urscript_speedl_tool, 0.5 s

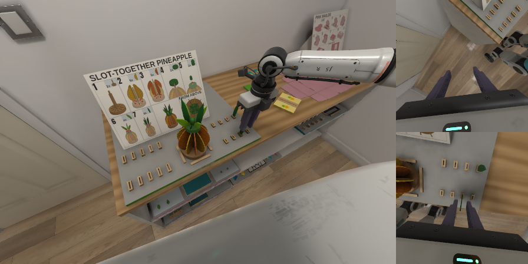R 198 438 376, 0 100 0, 88 0 47, 27. L -553 200 99, 0 100 0, 96 0 -29, 70. Base. Head -18 52. Camera 532, 0 79 62, 100 0 0

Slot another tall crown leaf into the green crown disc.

speedl(in_tool([0.000, 0.000, -0.004, 0.00, 0.00, 0.00]), a=5) # right
rq_move(255) # right
speedl(in_tool([0.000, 0.000, 0.000, 0.00, 0.00, 0.00]), a=5) # left
rq_move(116) # left
set_base([0.000, 0.000, 0.000])
set_head([0.00, 0.00])
